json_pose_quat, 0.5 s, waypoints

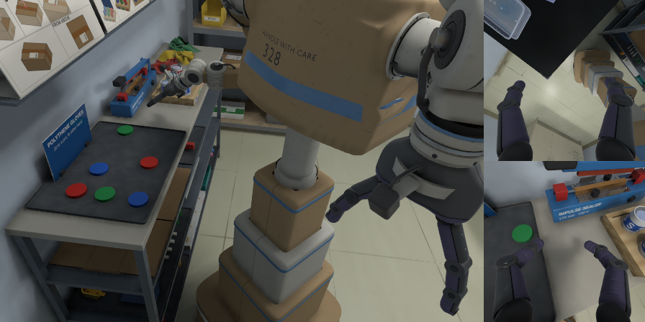R 138 -599 105, 32 -68 -66, -90 -43 1, 66, tips 0 -42 146, 0 41 147. L 349 399 418, 0 0 -100, 0 -100 0, 126, tips 0 75 146, 0 -74 147. Base. Camera 638 462 722, -53 -58 -62, -77 63 6
{"right": {"position": [0.138, -0.599, 0.105], "rotation": [0.224, 0.769, -0.486, 0.349], "gripper": 0.066, "thumb": [0.000, -0.042, 0.146], "index": [0.000, 0.041, 0.147]}, "left": {"position": [0.349, 0.399, 0.418], "rotation": [0.000, 1.000, 0.000, -0.001], "gripper": 0.126, "thumb": [0.000, 0.075, 0.146], "index": [0.000, -0.074, 0.147]}, "base": [0.000, 0.000, 0.000]}

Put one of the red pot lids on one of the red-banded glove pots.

{"right": {"position": [0.309, -0.501, 0.085], "rotation": [0.131, 0.856, -0.265, 0.424], "gripper": 0.067}, "left": {"position": [0.348, 0.398, 0.418]}}
